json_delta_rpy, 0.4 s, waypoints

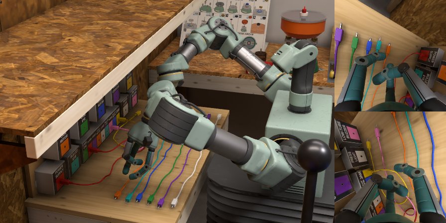R 516 -130 73, 37 -42 -83, -48 68 -56, 28, tips 0 28 102, 16 9 147, -17 9 146. L 468 260 72, 33 44 -83, 52 65 55, 29, tips 0 -28 102, 17 -10 146, -17 -10 146. Base. Camera -33 1433 846, 28 -86 -42, -95 -30 -1

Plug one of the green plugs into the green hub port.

{"right": {"position": {"x": -52.2, "y": -116.7, "z": -15.0}, "rotation": {"roll": -3.3, "pitch": 1.0, "yaw": -31.5}, "thumb": {"thumb_x": 0.0, "thumb_y": -0.1, "thumb_z": 0.1}, "index": {"index_x": -0.1, "index_y": 0.0, "index_z": 0.0}, "middle": {"middle_x": -0.6, "middle_y": 0.1, "middle_z": -0.6}}, "left": {"position": {"x": -73.7, "y": -19.9, "z": -16.0}, "rotation": {"roll": 1.3, "pitch": -2.1, "yaw": 32.0}, "thumb": {"thumb_x": 0.0, "thumb_y": 0.1, "thumb_z": -0.5}, "index": {"index_x": 0.5, "index_y": -0.1, "index_z": -0.6}, "middle": {"middle_x": -0.5, "middle_y": -0.4, "middle_z": -0.2}}}
